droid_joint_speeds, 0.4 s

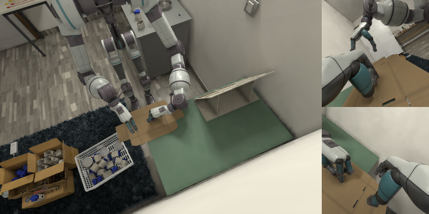R joints 23 15 -16 121 8 -75 13, 631 -117 868, 17 4 -98, 97 18 18, 82, tips 22 7 153, 30 109 155, 6 109 154. L joints 36 22 -26 84 95 -68 -79, 619 7 776, 2 -55 -84, -4 83 -55, 0, tips 30 -54 100, 26 -60 154, 8 -54 93. Torso joints 516. Base. Camera 1081 0 1820, -45 9 -89, 36 93 -9

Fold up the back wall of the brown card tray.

[0.56, -0.08, -0.14, -0.66, 0.17, -0.40, 0.03, 0.31, 0.000, 0.000, 0.000, 0.000, 0.000, 0.000, 0.000, 0.000, 0.000, 0.00, -0.01, 0.00, -0.02, 0.00, 0.00, -0.02, 1.00, 0.000, 0.000, 0.000, -0.002, -0.006, 0.000, 0.000, 0.000, 0.000, -0.002, 0.000, 0.000, 0.000]
